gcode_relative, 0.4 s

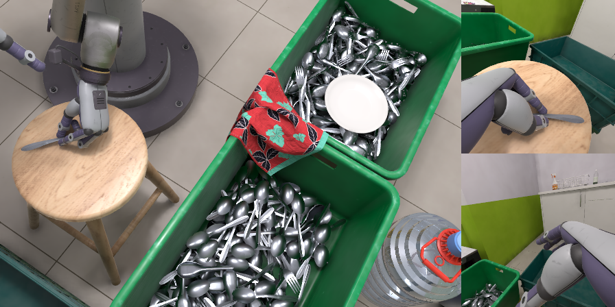R 505 -208 765, 59 45 -67, 74 -62 24, 106, tips 16 -12 136, 28 115 137, 5 116 138, -18 116 134. L 449 -184 464, 5 -67 -74, -96 -24 15, 0, tips 17 -38 138, 23 -56 139, 5 -36 94, -11 -29 78. Camera 923 -71 1363, -35 24 -91, 30 94 13

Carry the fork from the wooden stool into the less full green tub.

T2 G91 G1 X1.8 Y5.7 Z30.9
T2 M100 (middle) 0.0 0.8 -2.5
